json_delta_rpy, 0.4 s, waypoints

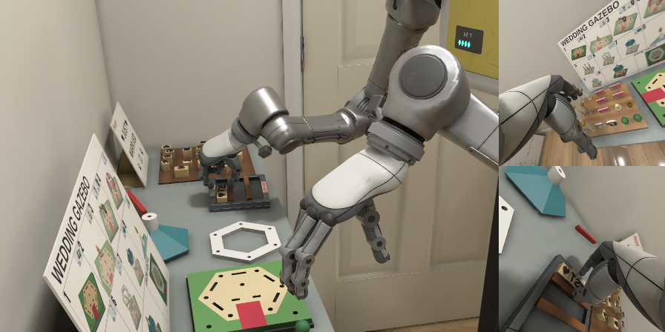R 459 -440 43, -15 -35 -93, 92 -39 0, 17, tips 15 27 134, 16 74 135, 7 46 78, -11 44 71. L 552 200 218, 0 0 -100, -100 0 0, 104, tips 9 10 133, 25 -112 135, 6 -113 135, -11 -113 131. Base. Camera 866 688 596, -36 -84 -39, -91 41 -5

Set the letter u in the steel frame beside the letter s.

{"right": {"position": {"x": -8.3, "y": -18.2, "z": 30.0}, "rotation": {"roll": 3.5, "pitch": 2.1, "yaw": -10.4}, "grip": 0.10, "thumb": {"thumb_x": 0.0, "thumb_y": 3.5, "thumb_z": -0.5}, "index": {"index_x": 1.0, "index_y": -5.0, "index_z": -1.5}, "middle": {"middle_x": -0.1, "middle_y": 0.3, "middle_z": 0.3}, "ring": {"ring_x": -0.5, "ring_y": -0.1, "ring_z": -0.6}}, "left": {"position": {"x": -0.2, "y": -0.3, "z": 0.2}, "rotation": {"roll": 0.0, "pitch": -0.1, "yaw": 0.0}}, "base": {"forward": 0.2, "left": 0.0, "turn_left": 0.0}}
